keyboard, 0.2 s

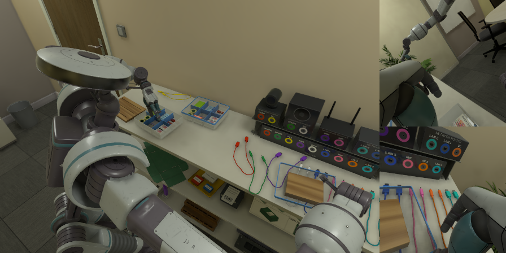R 559 865 483, -4 99 13, 93 -1 36, 19, tips 21 30 153, 23 86 155, 8 54 93. L -242 822 1065, 15 96 -25, -53 29 80, 56, tips 21 -6 153, 21 -110 155, 9 -54 93. Base. Camera 943, -3 65 76, 100 5 0

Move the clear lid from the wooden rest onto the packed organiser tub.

R> a1 f1 x1 L> d42 r9 s19 i1 q5 j2 x11 thumb 0 -6 0 index 0 7 0
